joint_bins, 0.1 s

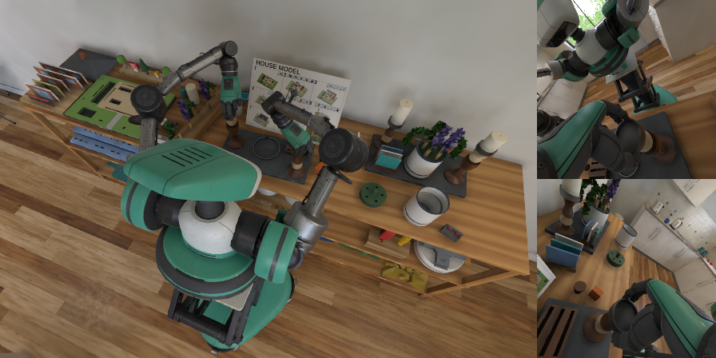R joints 144 16 -126 96 119 -105 163, 473 -132 964, 1 0 -100, -24 -97 0, 55, tips 16 10 125, 24 80 126, 7 80 126, -11 43 56, -22 42 51. L joints 126 29 -110 62 143 -115 -122, 519 172 1013, 1 -2 -100, 94 35 0, 52, tips 15 -12 125, 23 -79 126, 6 -78 125, -10 -43 56, -22 -42 51. Torso joints 170. Base. Camera -127 -265 1815, 45 20 -87, 37 -93 -2

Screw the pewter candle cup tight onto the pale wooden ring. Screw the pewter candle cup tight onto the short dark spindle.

135 136 129 146 109 141 100 151 128 127 128 128 129 128 128 130 128 128 128 128 128 128 128 128 128 128 128 128 128 128 100 128 128 128 128 128 128 128 128 128 128 128 128 128 128 128 127 128 128 128
